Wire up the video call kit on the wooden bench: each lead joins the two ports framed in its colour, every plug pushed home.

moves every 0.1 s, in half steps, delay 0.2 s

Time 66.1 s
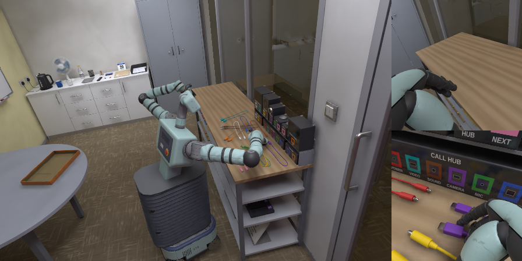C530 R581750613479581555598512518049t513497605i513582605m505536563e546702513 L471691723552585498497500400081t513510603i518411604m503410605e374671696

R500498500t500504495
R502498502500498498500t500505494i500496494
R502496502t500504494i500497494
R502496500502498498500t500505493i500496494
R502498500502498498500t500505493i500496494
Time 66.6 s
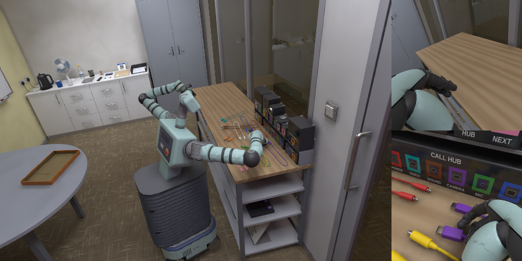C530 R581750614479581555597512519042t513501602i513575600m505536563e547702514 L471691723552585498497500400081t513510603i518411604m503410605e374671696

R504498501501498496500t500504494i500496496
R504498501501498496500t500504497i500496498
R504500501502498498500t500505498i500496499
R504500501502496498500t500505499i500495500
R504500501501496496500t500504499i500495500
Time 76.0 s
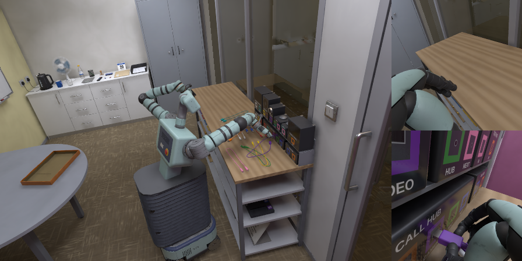C530 R603746628557582505525489404003t515529591i515553593m505537553e543688586 L471691723552585498497500400081t513510603i518411604m503410605e374670696

Rt504521485i507471479
Rt504520487i506472480
Rt504520487i506474481
Rt504520487
Ri506476482
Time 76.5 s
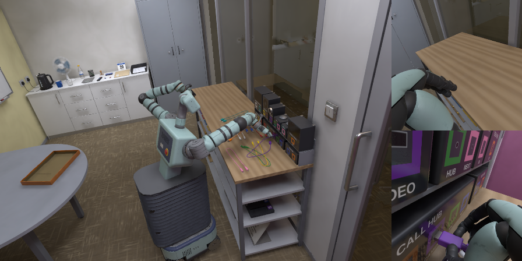C530 R603746628557582505525489404004t514528591i515551594m505538552e543689586 L471691723552585498497500400081t513510603i518411604m503410605e374670696

R504498501t504523484i507474479
R507498503500504500500t504524484
R511498502500506500500
R517498503500504498500i507474478
R519500503
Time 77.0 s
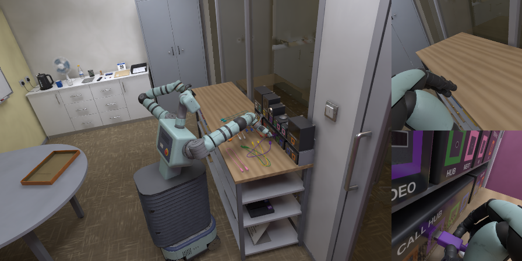C530 R603746629557582504524489403005t515527591i515550594m505538552e542689587 L471690723552585498497500400081t513510603i518411604m503410605e374670696

R517500503
R514498501
hold
hold
hold
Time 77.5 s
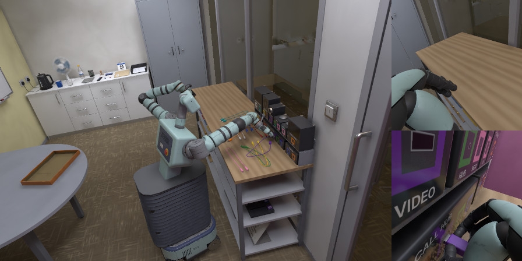C530 R606746629557582503521489403005t516527591i515550593m505538552e541693590 L471691723552585498497500400081t513510603i518411604m503410605e374670696

hold
R500496498t502518490i504480487
R497496496t500506498i501493497
R495498497t500499500i500501500
Rt500498500
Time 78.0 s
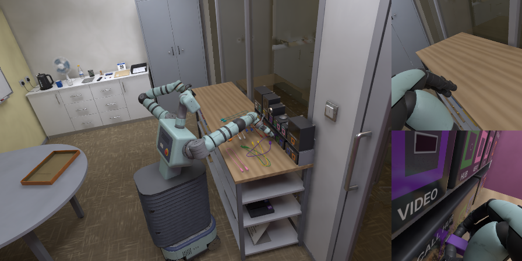C530 R607746629558582503522488403005t516527592i515550593m505538552e541692590 L471691723552585498497500400081t513510603i518411604m503410605e374670696

R489498496500502502500t500498500i500502500
R482498493t500497500i500502500
R480498492500504500500t499495499i499506498m500499502
R478498492t499498499m500499505
R477500494500504500500i500503498
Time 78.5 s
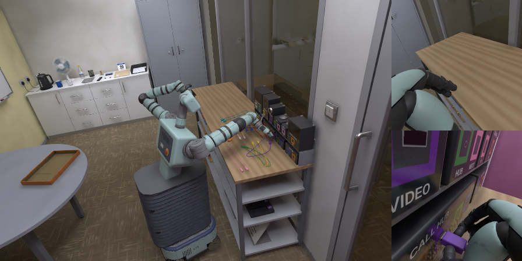C530 R605746629557582503521489403009t516524592i515553594m505538552e542691589 L471691723552585498497500400081t513510603i518411604m503410605e374671696

R478500494t499501500i500500499m500500505
R487498494t499501500i500499500m500500505
Ri500499500
Rm500499503
hold
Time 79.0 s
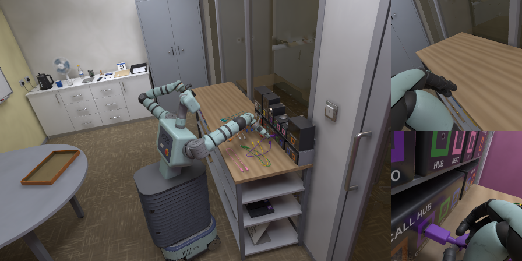C530 R600747628558582501518488402012t515522591i514557591m505537558e542688588 L471691723552585498497500400081t513510603i518411604m503410605e374671696

Rt500502500i500497500
R502498498t500504500i500495500
R504498497t500504500
R502498498i500495500
Rt500502500i500495500
Rt500502500
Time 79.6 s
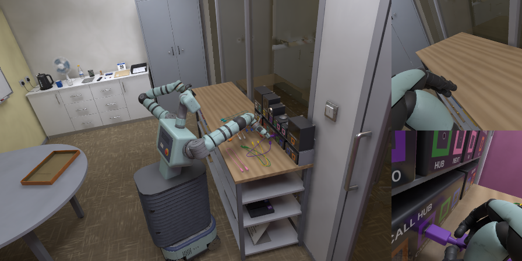C530 R600747628557582501518488402006t514526591i515552592m505536562e542689588 L471691723552585498497500400081t513510603i518411604m503410605e374671696

R500496498t500502500i500498500
Rt500503500
Rt500501499i500497499
Rt501507495i502491495m500500498
Rt502513492i503486491m500500497
R504496497t501509495i502490495
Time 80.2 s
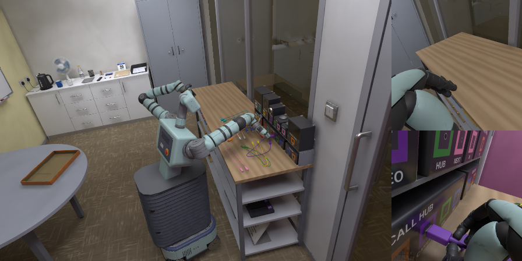C530 R601747628557582501518488402000t514529591i515548592m505536562e542689588 L471691723552585498497500400081t513510603i518411604m503410605e374671696

R506494499t501507497i501493497m500500497
R510494500
R513496502t501506497i501494497m500500497
R512498500t501505498i501495498
Rt501504499m500500497
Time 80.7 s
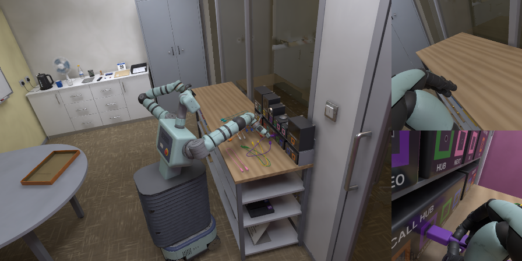C530 R601747628557582501518489402000t515531589i516545591m506536558e542690589 L471690723552585498497500400081t513510603i518411604m503410605e374670696

Ri501496499
Rt501503499m500500498
Rt500503499
R508498499t500499500i499500500m500500501
R506496499t500493502i499508501m500500505
R502494498t499489502i498513501
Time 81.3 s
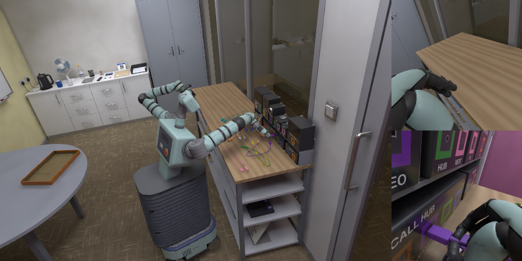C530 R601747628557582501518489402000t515531589i516545591m506537554e541690589 L471690723552585498497500400081t513510603i518411604m503410605e375670696

R495490495t499489502i498513501
R484478493t500493500i499511501m500500504
R474462493t500498499i499504500
R461450489i500501500
R449446487i500498500
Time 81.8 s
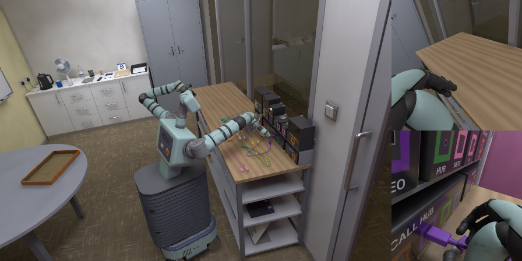C530 R601746628557582501518488402014t514520591i514558591m506536559e542687588 L472691723552585498497500400081t513510603i518411604m503410605e374670696

R438442485
R433436480i500499500
R438436461500500502500e493440454
R446438441502496502500
R463446422502494502500
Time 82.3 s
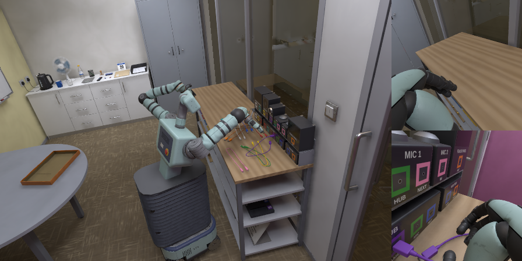C530 R586730625558582502519489402015t514520590i514559592m506536562e539670582 L471691723552585498497500400081t513510603i518411604m503410605e374671696

R476456407501492504500
R487464401501490504500
R493466398503490504500
R494466395503490504500
R494466395501490504500
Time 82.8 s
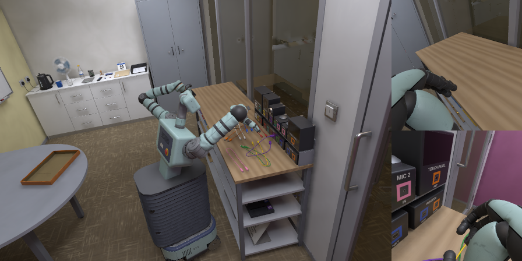C530 R577718607557582507525491404015t514520590i514559592m506536562e539656556 L471691723552585498497500400081t513510603i518411604m503410605e374670696

R493466398501490504500
R493468398500490502500e471518379
R495468397500490502500e470542375
R495468399501490504500e466562376
R495468399503490504500e462578383
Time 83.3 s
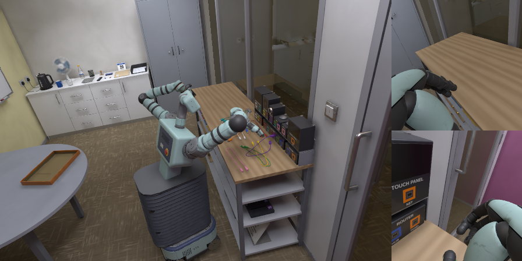C530 R574708577553583516537494407015t514520590i514559592m506536562e532655522 L471691723552585498497500400081t513510603i518411604m503410605e374670696

R495470399502490502500e458590396
R493474412500492502500e460582420
R494476424500494502500e461564442
R496474425500494502500e450550450
R494472416500492502500e435542449
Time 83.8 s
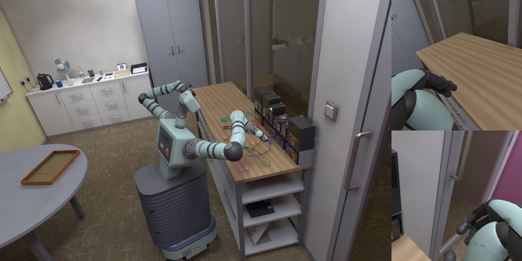C530 R573701551548584524547498412015t514520590i514559592m506536562e521676491 L471690722552585498497500400081t513510603i518411604m503410605e374671696

R493472408500492502500e428538455
R494474424500492502500e441526468
R495482450e460512481
R498490478500498500500
hold
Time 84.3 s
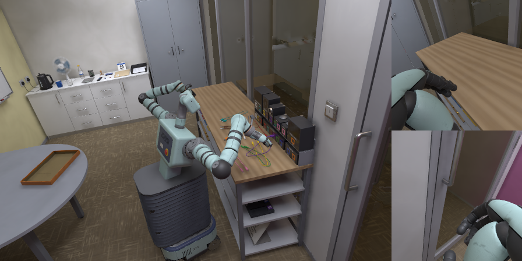C530 R572695531545585528553500415015t514520590i514559592m506536562e504688478 L471690722552585498497500400081t513510603i518411604m503410605e374670696

hold
hold
hold
R498496498
R498496500
hold
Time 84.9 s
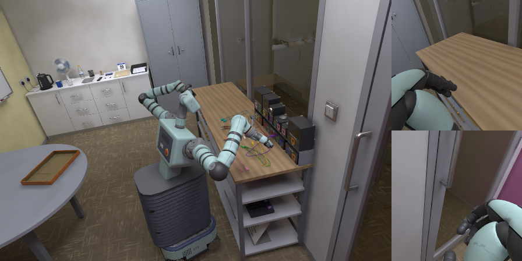C530 R572693526544585529555500416015t514520590i514559592m506536562e502688477 L471691723552585498497500400081t513510603i518411604m503410605e375671696

hold
hold
B497497500
B488489500
B477478501
B467470501
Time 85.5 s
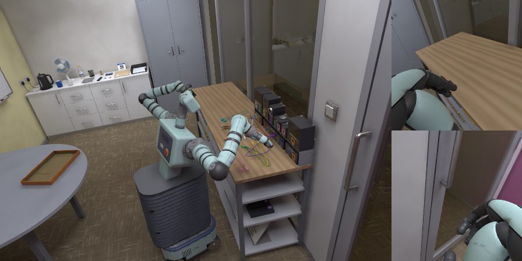C530 R571693526544585529555500416015t514520590i514559592m506536562e502688477 L471691722552585498497499400081t513510603i518411604m503410605e374671696

B462465501
B460463501
B463465501
B469471501
B479480501
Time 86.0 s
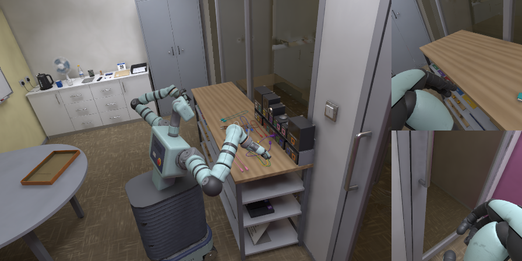C530 R563693503544585529555501416015t514520590i514559592m506536562e493688454 L462690699552585499498500400081t513510603i518411604m503410605e365671673

B490491500
hold
hold
hold
R495496493
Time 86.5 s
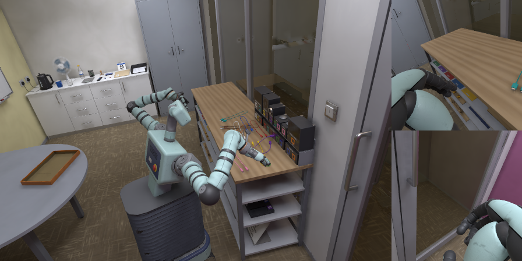C530 R559693491544585529555500417015t514520590i514559592m506536562e490688442 L458691687552585499498500400081t513510603i518411604m503410605e361671660

hold
hold
hold
hold
hold
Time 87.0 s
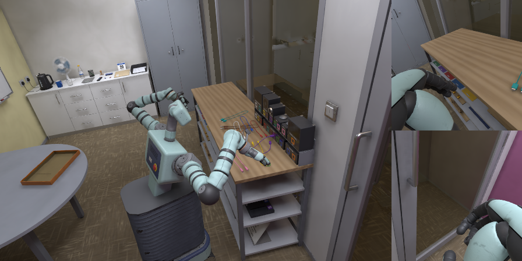C530 R559693491544585529555501416015t514520590i514559592m506536562e489688442 L458690687552585499498500400081t513510603i518411604m503410605e361670660

hold
L502496502500500498500
L518496511498502490500
L542494527496506480500
L569492540494510471500e536524550
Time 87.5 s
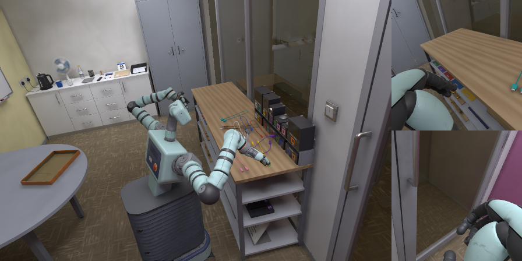C530 R559693491544585529555501416015t514520590i514559592m506536562e489688442 L458690687553585499498500400081t513510603i518411604m503410605e361671661

L594494547493512463500e553532565
L621500548494516456500e573532572
L646506540493520454500e591530572
L665514520493526454500e612524566
L678522493496532458500e628516555
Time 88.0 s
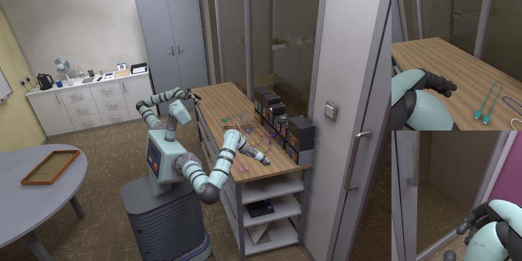C530 R559693491544585529555500417015t514520590i514559592m506536562e489688442 L486689699576563485484496401081t513510603i518411604m503410605e373677675

L682530460502540465500e644504540
L673536425507550472500e652486518
L653544396515558483500e654476497
L624548379521562494500e648464476
L590552375525566505500e639456457
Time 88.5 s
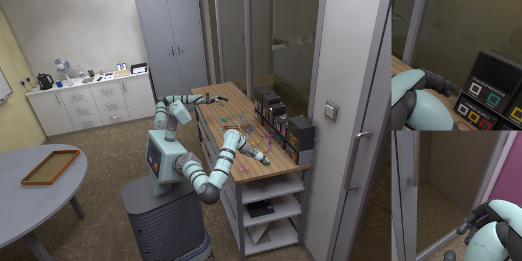C530 R559693491544585529555500416015t514520590i514559592m506536562e489688442 L534698688579539453447505415081t513510603i518411604m503410605e409679687

L558554385532564516500e622454444
L530550409535558524500e604454436
L507542438536550528500e583458433
L493530463534538530500
L488516482531526527500
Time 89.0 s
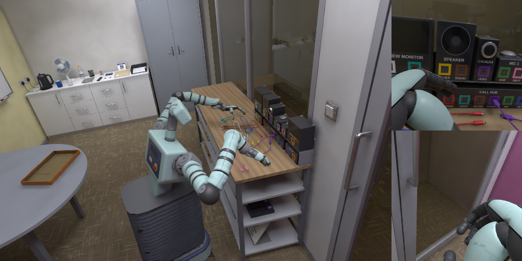C530 R559693491544585529555501416015t514520590i514559592m506536562e489688442 L551714658537563431408512462081t513510603i518411604m503410605e442667676

L488504492524518520500
L489500498514510512500
L494500501507504505500
hold
hold
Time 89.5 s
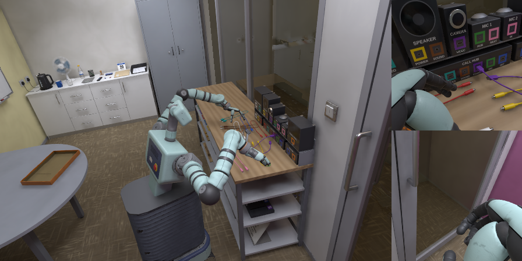C530 R559693491544585529555501416015t514520590i514559592m506536562e489689442 L549718655510581443402500482081t513510603i518411604m503410605e453659663

hold
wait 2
L496496499
L494494499
hold
L496496501
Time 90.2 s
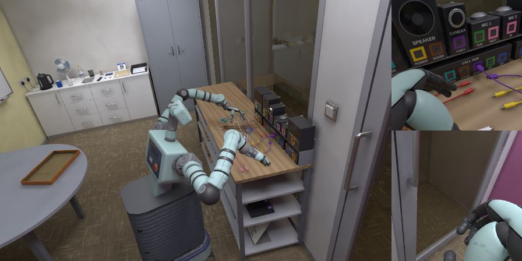C530 R559693491544585529555501416015t514520590i514559592m506536562e489689442 L549718655510582443402500482081t513510603i518411604m503410605e453659663

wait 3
Li499500500m500508500
Li497500500m500529494
Li496500500m501546476
Li496500500m502541464
Lm503523468
